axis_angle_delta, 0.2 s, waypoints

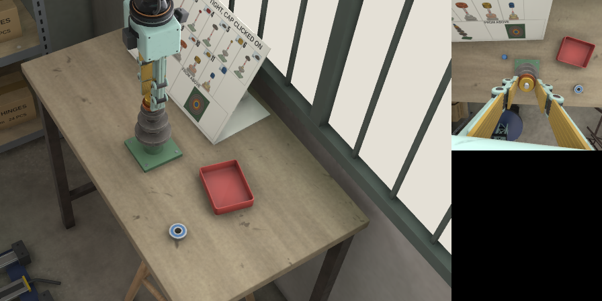R 833 -260 211, 0 0 -100, -9 -100 0, 44. Camera 309 -1225 1379, 39 49 -78, 84 -54 7

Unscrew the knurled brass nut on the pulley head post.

position: 0.0 0.0 0.0; rotation: -0.03 -0.02 1.00 0.4; gripper: 0.4
